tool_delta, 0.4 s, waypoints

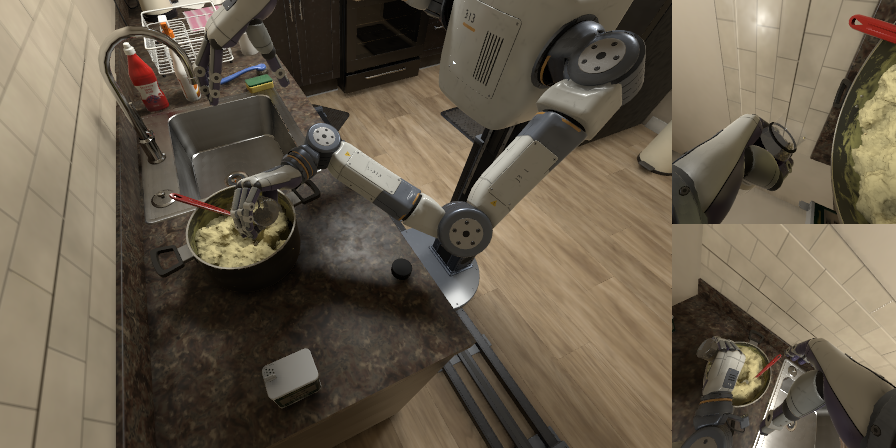R -147 265 485, 0 100 0, -92 0 -39, 96, tips 15 -12 123, 21 106 124, 4 106 125, -13 107 122, -28 104 102. L -166 456 334, -19 54 -82, 78 59 20, 0, tips 16 -39 120, 21 -52 122, 4 -46 121, -12 -48 121, -27 -63 109. Camera 648, -2 79 61, 100 2 0

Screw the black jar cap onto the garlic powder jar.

R500500500 L500500500t503474488i499513495m500501499r500502499l500502500
